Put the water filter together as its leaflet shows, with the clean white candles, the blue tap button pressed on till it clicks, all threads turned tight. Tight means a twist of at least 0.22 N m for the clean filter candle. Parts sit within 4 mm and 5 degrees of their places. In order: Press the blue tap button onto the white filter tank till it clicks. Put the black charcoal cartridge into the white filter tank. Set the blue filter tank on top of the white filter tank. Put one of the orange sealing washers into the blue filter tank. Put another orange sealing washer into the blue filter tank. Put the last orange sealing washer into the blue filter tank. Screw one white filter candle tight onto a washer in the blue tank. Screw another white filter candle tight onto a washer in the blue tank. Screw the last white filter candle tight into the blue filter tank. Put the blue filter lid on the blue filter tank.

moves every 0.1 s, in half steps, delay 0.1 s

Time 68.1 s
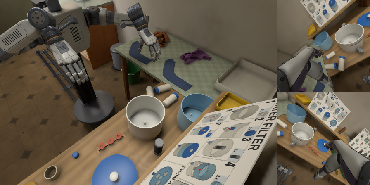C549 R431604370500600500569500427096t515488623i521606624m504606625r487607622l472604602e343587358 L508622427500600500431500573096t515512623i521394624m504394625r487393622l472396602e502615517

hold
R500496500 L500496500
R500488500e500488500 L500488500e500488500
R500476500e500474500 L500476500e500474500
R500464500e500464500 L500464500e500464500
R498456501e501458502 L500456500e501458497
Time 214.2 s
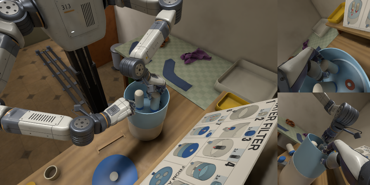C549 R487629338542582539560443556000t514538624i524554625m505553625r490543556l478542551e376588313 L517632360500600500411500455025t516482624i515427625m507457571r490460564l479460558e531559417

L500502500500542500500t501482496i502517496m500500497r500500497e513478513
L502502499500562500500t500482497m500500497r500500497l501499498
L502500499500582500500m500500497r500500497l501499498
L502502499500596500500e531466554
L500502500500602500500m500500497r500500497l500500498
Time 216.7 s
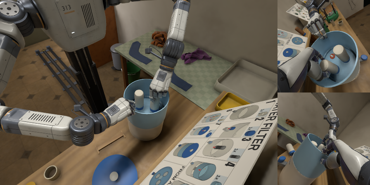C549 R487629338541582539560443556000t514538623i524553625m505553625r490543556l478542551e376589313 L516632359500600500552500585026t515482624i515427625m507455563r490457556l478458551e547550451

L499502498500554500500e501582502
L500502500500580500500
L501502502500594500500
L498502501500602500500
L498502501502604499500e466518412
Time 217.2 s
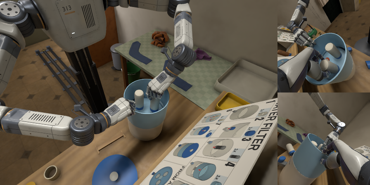C549 R487629338541582539560443556000t514538623i524554625m505553625r490543556l478542551e376589313 L516632359500600499595500530026t515482624i515427625m507455563r490457556l478458551e544566442

L498502501502604499500
L498502501503604501500e453498407
L499502503502602499500e453486409
L501502502502602499500
L501502502502602499500e453490433
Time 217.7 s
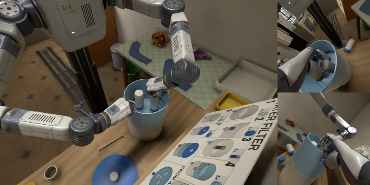C549 R487629338541582539560443556000t514538623i524554625m505553625r490543556l478542551e376589313 L516632360499600499579500438026t515482624i515427625m507455563r490457556l478458551e533565419

L501502502503586498500
L500502500502566496500
L500502500501538497500
hold
hold
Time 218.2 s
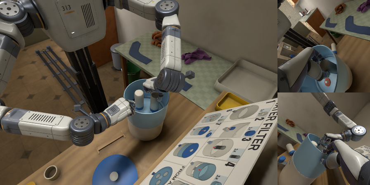C549 R487629338542582539560443556000t514538623i524553625m505553625r490543556l478542551e376589313 L516632360499600499539500408026t516482625i515427625m507455563r490457556l478458551e527564412

L502500499t500485497i502513497
L502498499502496499500t500494499i501505499
Rt502516494 L502498499502480499500t500501500i500499500e503496505
L502498499501458497500t500503500i500498500
L503498501499430498500t500505500i499496500
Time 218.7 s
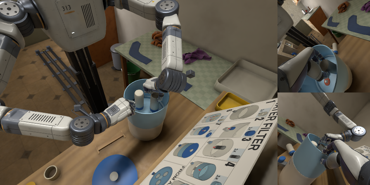C549 R487629338542582539560443556000t514538623i524554625m505553625r490543556l478542551e376589313 L516632359500600500554500416029t515484624i515425625m507455563r490457556l478458551e528564413

L503500501500406500500t500506500i499493500m500501505r500501502l501502502e539508551
L503500501500394500500t500504500i500494500m500501506r500502506l501502505
L500500500500392500500m500500506r500501504l500501504e551502581
L501500502498394501500m499500506r500503504l500501503
L500498500498394501500m499501505r500502504e545494594
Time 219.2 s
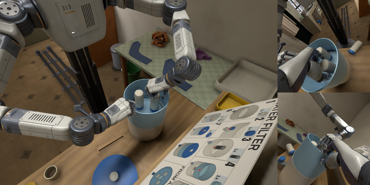C549 R487629338542582539560443556000t514538623i524554625m505553625r490543556l478542551e376589313 L516632359501600501600499494037t515489624i515418625m506456570r490459561l478460556e540565432

L500498500498392501500t500499500m500501504l500500502
L500498500498394501500l500500502e530474585
L501498502498406501500r500500502
Re500502500 L500498500497418499500r500499501l501500502e512444542
L499500498499428498500r500499501
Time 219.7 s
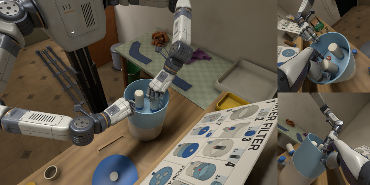C549 R487629338542582539560443556000t514538623i524553625m505553625r490543556l478542551e376589313 L516632360500600501565499576036t515488624i515418625m506457574r490460565l479461558e547556451

L499498498499440498500
L500500500498450501500e492436491
L499500503498454501500e492448491
L498500501500456500500e497478499
L498500501501452502500e507528515
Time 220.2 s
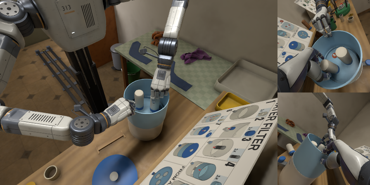C549 R487629338542582539560443556000t514538623i524554625m505553625r490543556l478542551e376589313 L516632360500600500522500598036t515488624i515418625m506457574r490460566l479461559e546543450

L500500500501440502500e511564521
L504500500499432498500
L503498498499422498500
L500498496500406500500
L498500497500396500500
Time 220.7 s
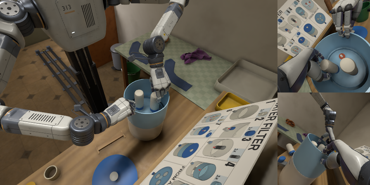C549 R487629338542582539560443556000t514538623i524553625m505553625r490543556l478542551e376589313 L516632360499600500454499589036t515488624i515418625m506457574r490460566l479461559e547557450

L499500498501394497500e475530419
L500500500501392497500e466524408
L500500500502392499500
L498502501503392501500e457532416
Ri498490496m500490494 L498502501503394501500e455500417
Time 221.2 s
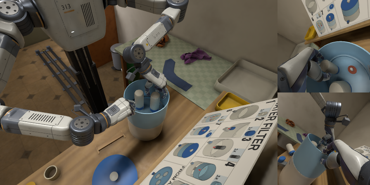C549 R487629338542582539560443556000t514538623i524554625m505553625r490543556l478542551e376589313 L517632359499600499400500509036t515488624i515418625m506457574r490460566l479461559e538566429

L498500501504408500500e459468427
L499496498504430500500e465460444
Re501504502 L500498500502456499500e477468467
L499500503500476500500
L500500500501490502500
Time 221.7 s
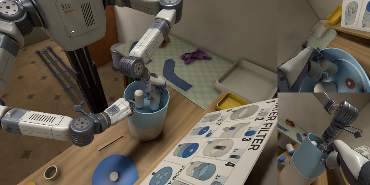C549 R487629338542582539560443556000t514538623i524553625m506553625r490543556l478542551e376589313 L516632360500600500411500454036t515488624i515418625m506457574r490460566l479461559e531559416

hold
L500500500500500500500
hold
hold
L501502502t500495500i500505500
L499504503
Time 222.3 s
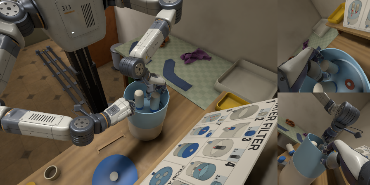C549 R487629338542582539560443556000t514538624i524553625m506553625r490543556l478542551e376589313 L516631360500600500412500453036t515488624i515418625m506457574r490460566l479461559e531559416

L499506503i500505500
L500504500t500496500i500505500
Lt500501500
L500502500i500504500
Lt500497500i500502500
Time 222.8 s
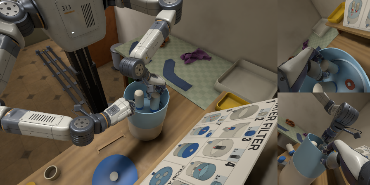C549 R487629338542582539560443556000t514538624i524553625m506553625r490543556l478542551e376589313 L516632360500600500412500453028t515484625i515425625m506457574r490460566l479461559e531560416

L500502500t500490499i501508499m500500498r500500498l500500499
L500502500500508500500t501483497i502514497m500500497r500500497l500500497
L500502500502522499500t501483497i502516497m500500497
L500502500500542500500t501482496i502517496m500500497r500500497l501500497
L502502499500562500500m500500497r500500497e520476525
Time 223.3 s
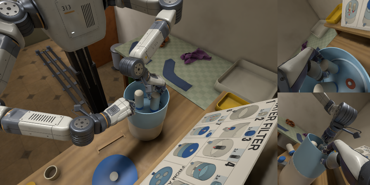C549 R487629338542582539560443556000t514538623i524553625m506553625r490543556l478542551e376589313 L516633360500600500407500463025t516482624i515427625m506456571r490460563l479461557e533558418

L502502499500582500500i502518496m500500497l501499498
L502502499500594500500m500500497r500500497l500500498e534464554
Re500504500 L502500499500600500500
L499502498500602500500m500500497r499499497l500500498e534472573
L499500498499600503500
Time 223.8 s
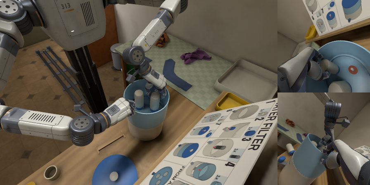C549 R487629338542582539560443556000t514538623i524553625m506553625r490543556l478542551e376590313 L517633360501600500410501544025t516481624i515427625m507456567r491460559l479461553e541550433

L499500498499602503500e528476579
L499502498498602501500i502517496m500499498r500499499l500499499
L497502499500598500500e510466546
L497502499501580502500
L499502498499558503500t501483497r500499499l500499499
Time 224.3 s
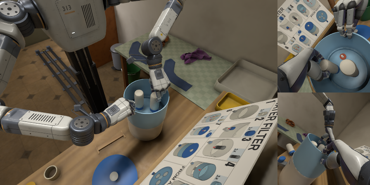C549 R487629338541582539560443556000t514537624i524553625m506553625r490543556l478542551e376589313 L516633359501600501482500598025t515481624i515427625m507455563r490459557l478459552e545542447

L497502499499550503500e483446480
L496502500501548502500
L499502498500536500500e462430451
L502500496499524498500
L501500497500520500500e518530522
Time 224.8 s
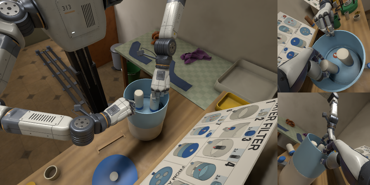C549 R487629338542582539560443556000t514538623i524553625m506553625r490543556l478542551e376589313 L516633359500600500523500597026t515482624i515427625m507455563r490458556l478458551e539529440

L500502500500520500500
L500500500500518500500
L500500500500518500500e523560533
L500502500500518500500
L500500500500518500500
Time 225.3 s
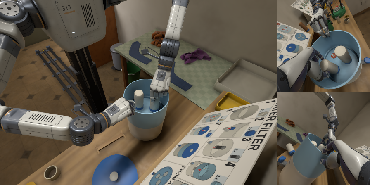C549 R487629338542582539560443556000t514537624i524553625m506553625r490543556l478542551e376589313 L516633359500600500540500592026t515482624i515427625m507455563r490458556l478458551e545543448

L500500500500518500500e510544515
L500500500500518500500
L500500500500518500500
L500502500500530500500e504550507
L498502501501556502500
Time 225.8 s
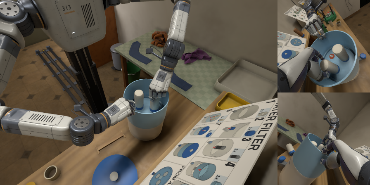C549 R487629338542582539560443556000t514537624i524553625m506553625r490543556l478542551e376589313 L516633359501600500556500583026t515482624i515427625m507455563r490458556l478458551e547554451

L500502500501578502500
L500502500500592500500
L498502501500600500500e475528426
L498502501500604500500
L500502500500602500500e460506407
